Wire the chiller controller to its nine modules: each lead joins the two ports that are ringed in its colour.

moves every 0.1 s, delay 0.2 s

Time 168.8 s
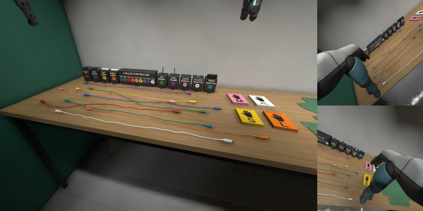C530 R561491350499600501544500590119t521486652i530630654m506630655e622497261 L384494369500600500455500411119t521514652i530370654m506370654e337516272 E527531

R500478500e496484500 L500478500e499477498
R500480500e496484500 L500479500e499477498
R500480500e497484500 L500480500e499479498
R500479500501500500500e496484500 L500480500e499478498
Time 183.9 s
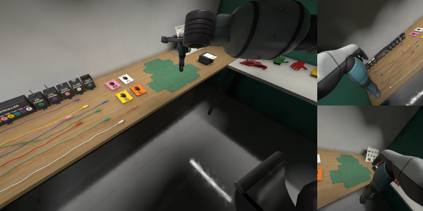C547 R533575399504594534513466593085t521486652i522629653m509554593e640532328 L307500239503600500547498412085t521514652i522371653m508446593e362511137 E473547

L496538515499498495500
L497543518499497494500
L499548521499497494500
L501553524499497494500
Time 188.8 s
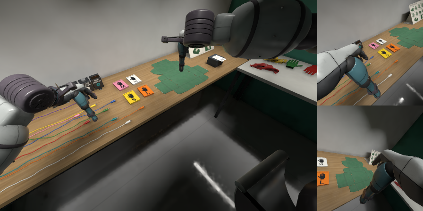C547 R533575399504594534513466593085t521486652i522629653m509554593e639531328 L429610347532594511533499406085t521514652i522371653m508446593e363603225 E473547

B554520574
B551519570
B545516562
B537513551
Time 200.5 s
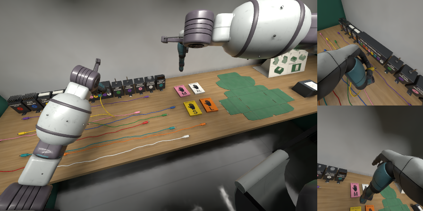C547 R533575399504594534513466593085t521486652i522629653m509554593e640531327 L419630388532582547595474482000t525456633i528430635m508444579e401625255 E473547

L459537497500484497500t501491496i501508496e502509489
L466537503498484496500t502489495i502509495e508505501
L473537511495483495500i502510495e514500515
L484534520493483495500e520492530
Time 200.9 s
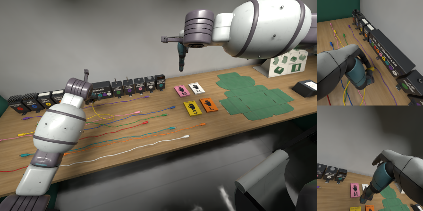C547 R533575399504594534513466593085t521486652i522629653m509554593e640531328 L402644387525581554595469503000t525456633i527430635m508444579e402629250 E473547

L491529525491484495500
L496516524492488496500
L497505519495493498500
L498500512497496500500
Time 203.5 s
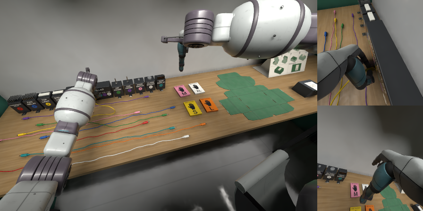C547 R533575399504594534513466593085t521486652i522629653m509554593e640531327 L393658408520585548588463530000t525457633i527429635m508444579e415615276 E473547

L499500501
L499500502t502492496i502508496m500500501
L499500503t502487494i502511494
L499500504t503485492i503514492
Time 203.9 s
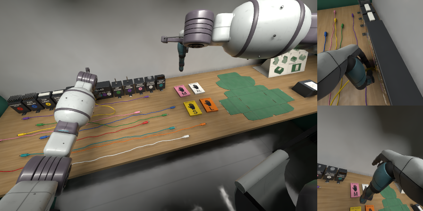C547 R533575399504594534513466593085t521486652i522629653m509554593e640531328 L393658408520585548588463530000t525457633i527429635m508444579e415615276 E473547

L499500504t503482491i503516491
Lt504480489i504519489m500500499
Lt505478487i504521487
Lt505475485i504524485
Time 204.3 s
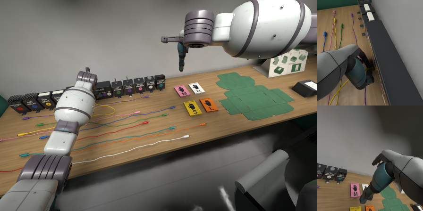C547 R533575399504594534513466593085t521486652i522629653m509554593e640531328 L392658409520585548588463530000t524456633i528429635m508444579e415614277 E473547

Lt505474484i505524484
hold
hold
L498500504
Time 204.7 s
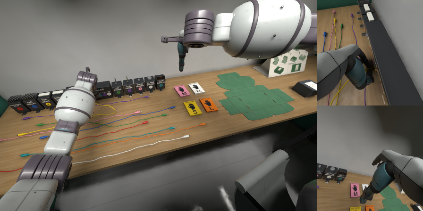C547 R533575399504594534513466593085t521486652i522629653m509554593e640531328 L392658409520585548588463530000t524455633i527429635m508444579e415614277 E473547

L497500507
L497500509
L498500510
L497500509
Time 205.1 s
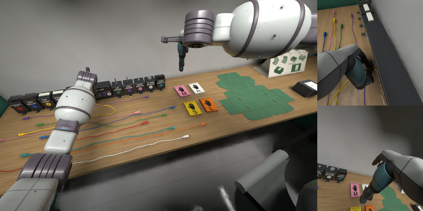C547 R533575399504594534513466593085t521486652i522629653m509554593e640531328 L392658411520585548588463530000t523455633i527429636m508444579e415613278 E473547

L496499507t505475485i505525483
hold
L497500507
hold
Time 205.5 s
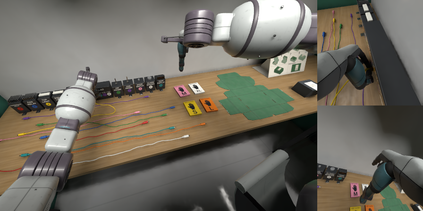C547 R533575399504594534513466593085t521486652i522629653m509554593e639531328 L391658411520585548588463530000t522455633i527429636m508444579e415612279 E473547

L498500506
hold
hold
hold
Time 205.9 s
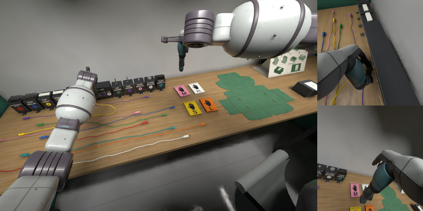C547 R533575399504594534513466593085t521486652i522629653m509554593e640531328 L392658412520585549588463530000t521455633i527429636m508444579e416612279 E473547

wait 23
Lt506476486i505524484
L498500503t503488494i502513493
L499500500t500501500i500501500
Li500499500
L500499500t500501500
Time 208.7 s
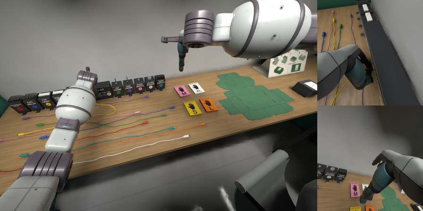C547 R533575399504594534513466593085t521486652i522629653m509554593e640531327 L392658411519585549588463530000t521456633i527429636m508444579e416613278 E473547

L499496498i500499500e495498499
L499491495t500501500i500498500
L498482489t501505499i500494499m500500501
L500475482500501500500t502504500i500495499m500501507
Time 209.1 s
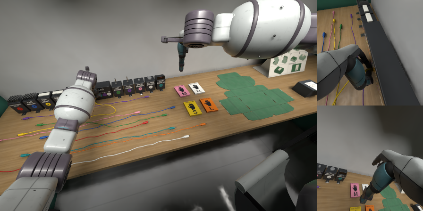C547 R533575399504594534513466593085t521486652i522629653m509554593e640531327 L391656410520585548588463530001t521457633i527427636m508444579e414612278 E473547

L508468475500503500500m500502509
L517465470501505501500t502500501m500502509e484514477
L524472473501511502500m500500507e479511475
L526483480502517503500m500500505e480509477
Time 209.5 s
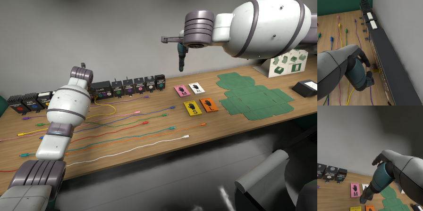C547 R533575399504594534513466593085t521486652i522629653m509554593e640531327 L395644401520585549589463527006t523461633i527422635m508446587e409617270 E473547

L526492487502520503500e486508480
L525496491502520503500m500500502e489508482
L524498493503520503500e490506484
L524501494503520504500
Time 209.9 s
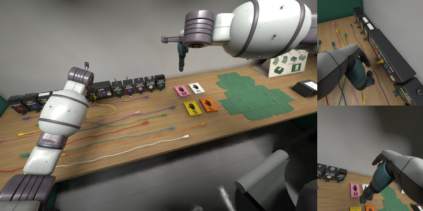C547 R533575399504594534513466593085t521486652i522629653m509554593e640531327 L405639394528585545595468503006t524460633i527422635m508446592e403621262 E473547

L523499495503520504500
L523499495503520503500
L522500494503520503500
L522500495503520503500
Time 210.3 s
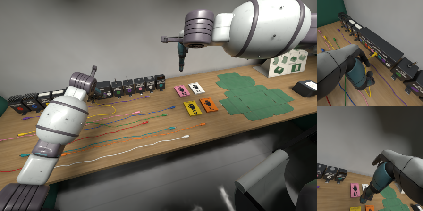C547 R533575399504594534513466593085t521486652i522629653m509554593e640531328 L415639392534585540593474475006t524460633i527422635m508446593e399623256 E473547

L523500495503519503500e490500490
L523500495503519503500
L523500495503520504500
L523499495503520504500
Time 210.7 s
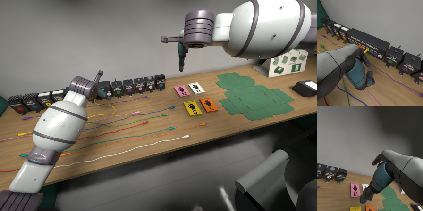C547 R533575399504594534513466593085t521486652i522629653m509554593e640531327 L427640389540586532582481446006t524460633i527422635m508446593e396623251 E473547

L522499495503519503500
L523500495503519503500
L523500495503520503500
L523500496503520503500e491494498
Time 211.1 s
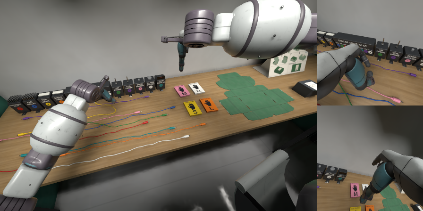C547 R533575399504594534513466593085t521486652i522629653m509554593e640531327 L435639387543587525568487427006t524460633i527422635m508446593e393623249 E473547

L524501496503520503500
L524501496503519503500
L525504495503519504500
L525507495503519504500
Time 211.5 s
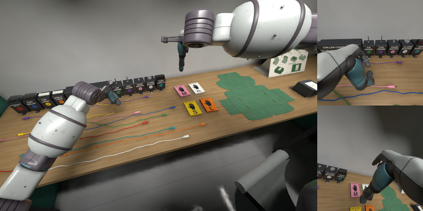C547 R533575399504594534513466593085t521486652i522629653m509554593e640531327 L445640384544589516545494411006t524460633i527422635m508446593e390621248 E473547

L526515495502519503500
L524522497502518503500
L519532498502512502500
L513537500501505500500e508510496
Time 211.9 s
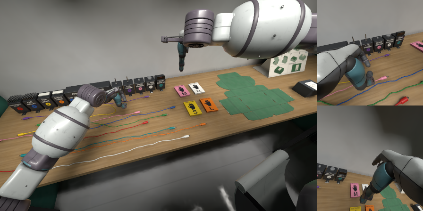C547 R533575399504594534513466593085t521486652i522629653m509554593e640531327 L455645382541591508520499402006t524460633i527422635m508446593e391620249 E473547

L508535500
L505524501
L502513500
hold
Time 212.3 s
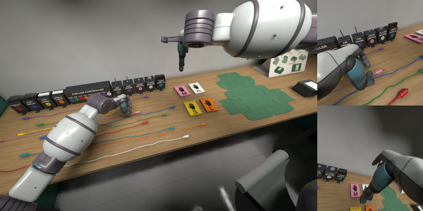C547 R533575399504594534513466593085t521486652i522629653m509554593e640531327 L459659382542591506516500401006t524460633i527422635m508446593e394624248 E473547

hold
hold
L500500500
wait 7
L504502501500499500500
L509503502500497500500
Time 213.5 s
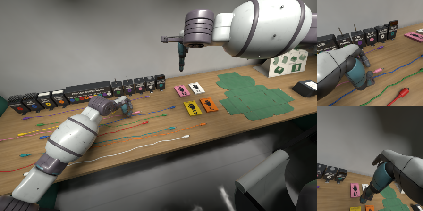C547 R533575399504594534513466593085t521486652i522629653m509554593e640531327 L459660382542591507516500401006t524460633i527422635m508446593e394625247 E473547

L516506503500494500500
L518508503500493500500
L516511502500495500500
L508512502500497501500
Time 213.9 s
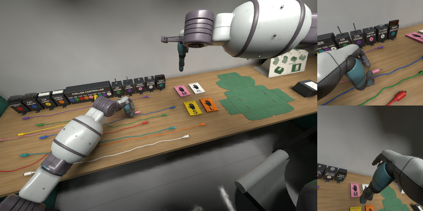C547 R533575399504594534513466593085t521486652i522629653m509554593e640531327 L465662383542590509523500403006t524460633i527422635m508446593e399628248 E473547

L502510504
L499506506
L498504506
L499504505
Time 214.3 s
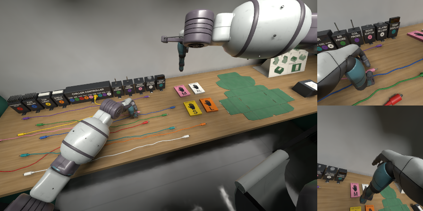C547 R533575399504594534513466593085t521486652i522629653m509554593e640531327 L467666385541591510525500403006t524460633i527422635m508446593e402630249 E473547

L499505502
L500505500
L500504499
hold
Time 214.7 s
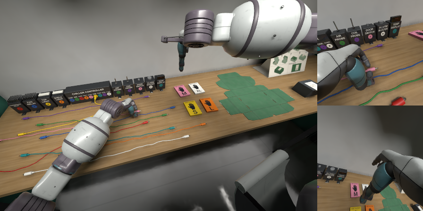C547 R533575399504594534513466593085t521486652i522629653m509554593e640531327 L466667386541591510525500403005t524460633i527422635m508446593e403630250 E473547

hold
Lt499501501
Lt499502501
Lt499501501i499501500
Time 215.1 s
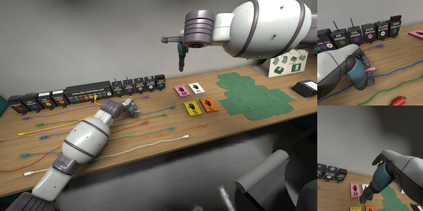C547 R533575399504594534513466593085t521486652i522629653m509554593e640531328 L466667386541591510525500403005t525460633i527422635m508446593e403630250 E473547

Lt500497501i500504500
Li500505500
Lt500496500i501505500
Lt499497500i500505500
Lt499500500i500501500
Lt500496498i501505497m500500498
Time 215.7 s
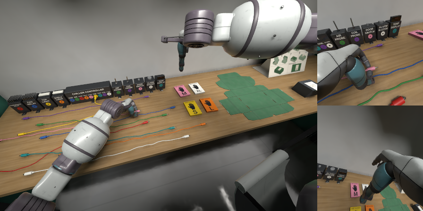C547 R533575399504594534513466593085t521486652i522629653m509554593e640531328 L466667386541591510525500403001t525458633i527427636m508446593e403630250 E473547

Lt501491496i502509495m500501496
Lt501489496i502511495
Lm500500496
Lm500500496
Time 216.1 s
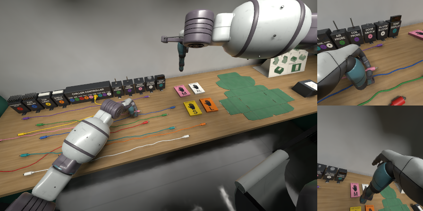C547 R533575399504594534513466593085t521486652i522629653m509554593e640531328 L466667386541591510525500403000t525457632i527430634m509447590e403630250 E473547

Lt501489495m500500496
Lm500500496
hold
L500502500m500500496
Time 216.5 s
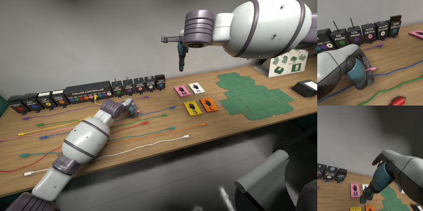C547 R533575399504594534513466593085t521486652i522629653m509554593e640531328 L466667386541591510525500403000t525457632i527430635m509447585e403630250 E473547

L500498500
L500493500i502510495m500499497
L500485501t501490496i502509495m500499498e495494503
L500479500t500493497i501506497m500499498e493492504
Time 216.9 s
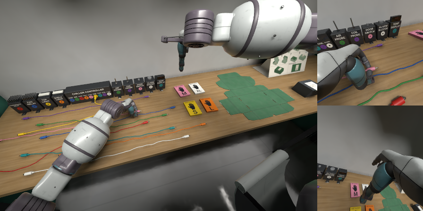C547 R533575399504594534513466593085t521486652i522629653m509554593e640531327 L466666386541591510525500403000t525457632i527430635m509446581e403630250 E473547

L500473500t500495498i501504498m500499498e493491505
L500473499e494492505
L500479501
L500491500
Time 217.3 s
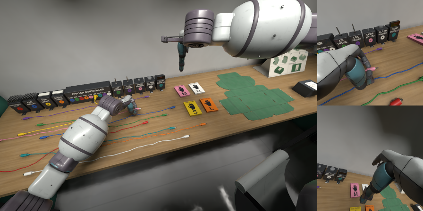C547 R533575399504594534513466593085t521486652i522629653m509554593e640531327 L466658386540591511525500403000t524457633i527429635m509445579e400627252 E473547

hold
hold
hold
hold
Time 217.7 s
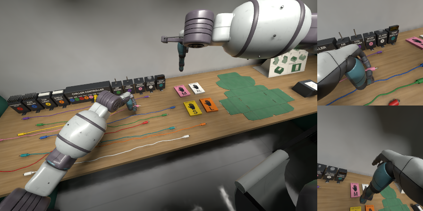C547 R533575399504594534513466593085t521486652i522629653m509554593e640531327 L466654386541591510525500403000t524457633i528429635m509445578e400626252 E473547

hold
L494495500500496499500
L487489500499491498500
L478481499498486497500
L472476498497483496500
L469473498497481496500
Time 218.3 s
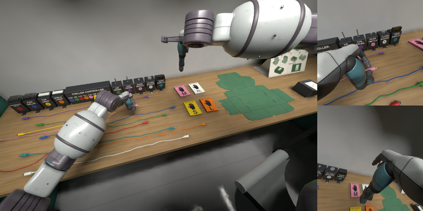C547 R533575399504594534513466593085t521486652i522629653m509554593e640531327 L463651386541590513533499406000t524457633i528429635m509445578e399626251 E473547

L469473498497480496500t501494498i501506497
L469473499497480496500t501493498i501507497e496495502
L469474499497480496500t501492497i501508496e496494504
L468476499497480496500t501491496i501509495e497494504
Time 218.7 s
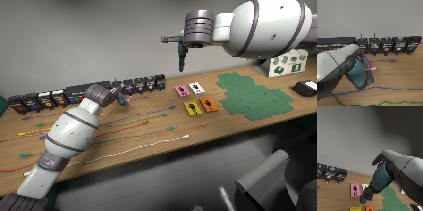C547 R533575399504594534513466593085t521486652i522629653m509554593e640531327 L450640385543588521557492418000t524457633i528429635m509445578e398626250 E473547

L468481498497480496500t501490495i501510495
L467484498498480496500t501489495
L466489498498480496500i502511495
L465495498498480496500
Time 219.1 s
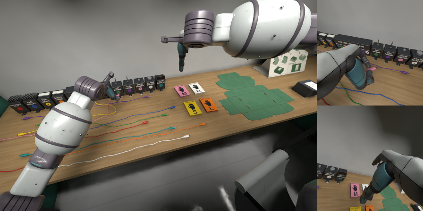C547 R533575399504594534513466593085t521486652i522629653m509554593e640531327 L437631385541586530577485438000t524456633i527429635m509445578e397625251 E473547

L463500499498480496500e499500500
L462508499499480496500e499502497
L460513498500480496500
L460521498500480496500
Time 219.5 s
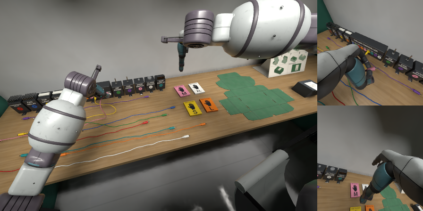C547 R533575399504594534513466593085t521486652i522629653m509554593e640531327 L422629385537584539590478462000t524456633i527430635m509445578e397625251 E473547

L459527498500480496500
L459531499500480496500e504508493
L460532500500480496500
L465532505499480496500
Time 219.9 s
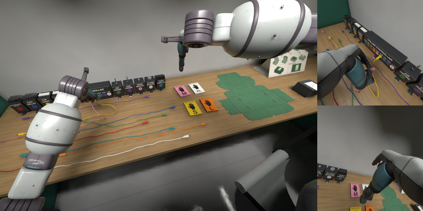C547 R533575399504594534513466593085t521486652i522629653m509554593e640531327 L403640384529582550595471491000t524456633i527430635m509445578e399629248 E473547

L474534512496481496500
L483533521493482495500
L490530526491484495500
L495519525492488496500
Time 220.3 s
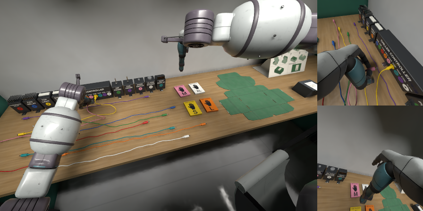C547 R533575399504594534513466593085t521486652i522629653m509554593e640531328 L391651388522582553593465515000t524456633i527430635m509445578e405628254 E473547

L497508520494492498500e511480531
L498500513497496499500
L498499507
L500500503t502490496i502509496
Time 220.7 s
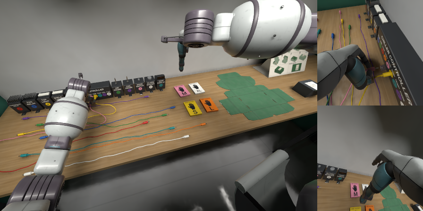C547 R533575399504594534513466593085t521486652i522629653m509554593e640531327 L388658396519586548587463533000t524456633i527430635m509445578e410621266 E473547

L500500502t501494497i501506497
Lt501495498i501505498
hold
hold
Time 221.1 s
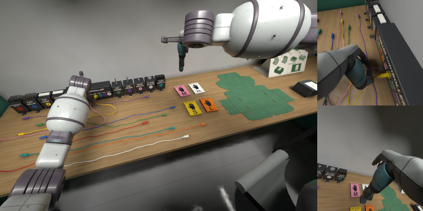C547 R533575399504594534513466593085t521486652i522629653m509554593e640531327 L388658398519586548587462533000t524456633i527429636m509445578e410621268 E473547

Li501505497
hold
hold
hold
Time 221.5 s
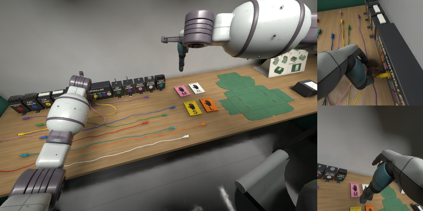C547 R533575399504594534513466593085t521486652i522629653m509554593e640531328 L388658398519586548587463533000t524457633i527429636m509445578e410621268 E473547

L498500508500497500500
L496499514499494500500
L497499515
L498500511t501493497i501507497
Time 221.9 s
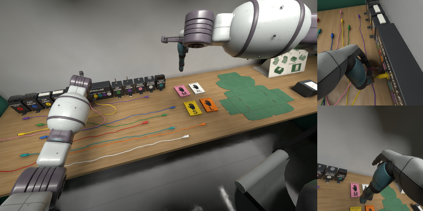C547 R533575399504594534513466593085t521486652i522629653m509554593e640531328 L387658401517586548585462536000t524457633i527429636m509445578e412618271 E473547

L498501507t501492496i501508496
L498498506t501495498i501505498
hold
hold
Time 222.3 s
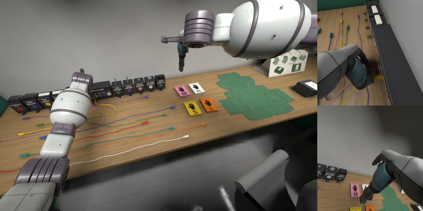C547 R533575399504594534513466593085t521486652i522629653m509554593e640531327 L386658404517586548585463538000t524457633i527429636m509445578e413615275 E473547

Li501505497
hold
hold
L500500501
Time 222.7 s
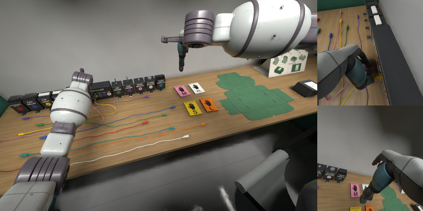C547 R533575399504594534513466593085t521486652i522629653m509554593e640531327 L386658405516586548585463538000t525457633i527429636m509445578e413615275 E473547

L500500502t501491496i501508496m500500501
L499500503t502487494i502512493
L499500504
Lt502487494
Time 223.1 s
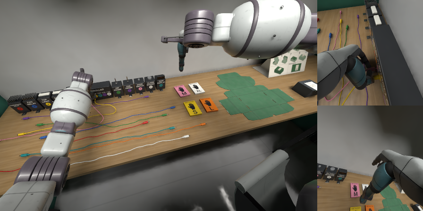C547 R533575399504594534513466593085t521486652i522629653m509554593e640531328 L386658405516586548585463538000t524456633i527429635m509445579e414614276 E473547

Lt503484492i503515492
L499500501t503482490i503517490
Lt503479489i504520488
Lt504477487i504522486
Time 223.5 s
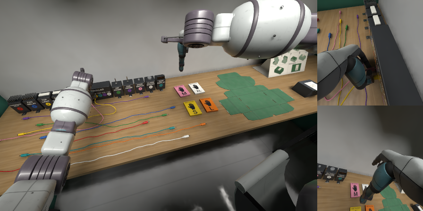C547 R533575399504594534513466593085t521486652i522629653m509554593e640531328 L386658406516586548585463538000t525456633i529429636m509445579e414614276 E473547

Lt504474484i503524483
Lt504478487i503521486m500499499
L499500502500499500500t504481490i504518489m500499497
L498500505t503485493i503514492
